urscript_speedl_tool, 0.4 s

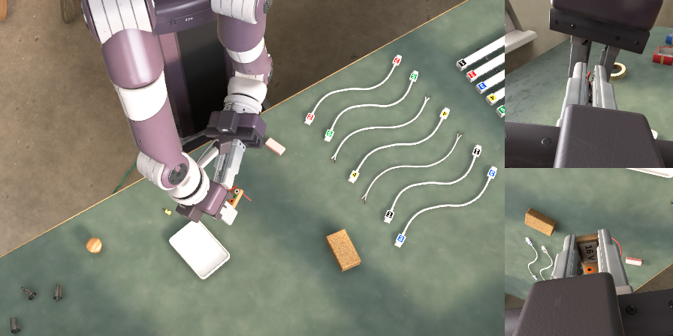R -76 1229 467, 36 93 -1, -81 31 50, 21. L -74 1184 512, -24 9 -97, -90 36 26, 7. Camera 2270, -2 91 41, 100 2 0

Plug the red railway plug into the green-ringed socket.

speedl(in_tool([0.000, 0.000, 0.000, 0.00, 0.00, 0.00]), a=5) # right
rq_move(254) # right
speedl(in_tool([-0.001, 0.042, -0.006, 0.00, 0.00, 0.00]), a=5) # left
rq_move(255) # left
